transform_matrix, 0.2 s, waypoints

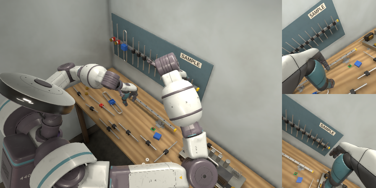R 687 -157 509, 0 -1 -100, 100 0 0, 119, tips 21 -14 152, 30 130 154, 6 130 155. L 596 86 300, 2 0 -100, -100 0 -2, 21, tips 21 -29 154, 23 -85 155, 9 -54 93. Base. Camera 10 -599 1211, 51 52 -68, 74 -68 4
right matrix: -0.001 1.000 -0.002 0.687 1.000 0.001 -0.005 -0.157 -0.005 -0.002 -1.000 0.509; gripper: 0.119; thumb: 0.021 -0.014 0.152; index: 0.030 0.130 0.154; middle: 0.006 0.130 0.155
left matrix: 0.002 -1.000 0.016 0.596 -1.000 -0.002 0.004 0.086 -0.004 -0.016 -1.000 0.300; gripper: 0.021; thumb: 0.021 -0.029 0.154; index: 0.023 -0.085 0.155; middle: 0.009 -0.054 0.093
base: 0.000 0.000 0.000

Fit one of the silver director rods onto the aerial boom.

right matrix: -0.002 1.000 -0.002 0.687 1.000 0.002 -0.004 -0.157 -0.004 -0.002 -1.000 0.509
left matrix: 0.002 -1.000 0.020 0.591 -1.000 -0.003 -0.004 0.026 0.004 -0.020 -1.000 0.274; gripper: 0.017; thumb: 0.021 -0.028 0.154; index: 0.023 -0.083 0.155; middle: 0.008 -0.054 0.093
